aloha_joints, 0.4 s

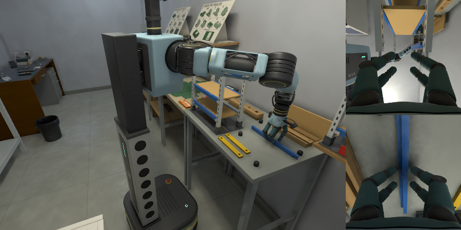R joints 87 56 -122 81 -85 56 34, 489 -371 807, 0 0 -100, -98 18 0, 28, tips 19 -22 131, 19 22 131, -19 22 131, -19 -22 131. L joints 54 64 -46 94 -37 82 15, 447 178 1127, -17 -92 -35, 98 -18 0, 30, tips 18 23 131, 19 -24 131, -19 -23 131, -19 23 131. Torso joints 731. Base. Camera -310 -765 1350, 44 77 -47, 86 -51 -3
[0.943, 1.113, -0.810, 1.641, -0.651, 1.436, 0.264, 0.27, 0.018, 0.023, 0.131, 0.019, -0.024, 0.131, -0.019, -0.023, 0.131, -0.019, 0.023, 0.131, 1.526, 0.971, -2.130, 1.408, -1.491, 0.980, 0.597, 0.25, 0.019, -0.022, 0.131, 0.019, 0.022, 0.131, -0.019, 0.022, 0.131, -0.019, -0.022, 0.131, 0.731, 0.000, 0.000, 0.000]

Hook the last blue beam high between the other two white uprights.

[0.943, 1.112, -0.811, 1.640, -0.651, 1.436, 0.264, 0.27, 0.018, 0.023, 0.131, 0.019, -0.023, 0.131, -0.019, -0.023, 0.131, -0.019, 0.024, 0.131, 1.493, 0.950, -2.129, 1.377, -1.490, 0.950, 0.592, 0.25, 0.019, -0.022, 0.131, 0.019, 0.022, 0.132, -0.019, 0.022, 0.132, -0.019, -0.021, 0.131, 0.731, 0.000, 0.000, 0.000]
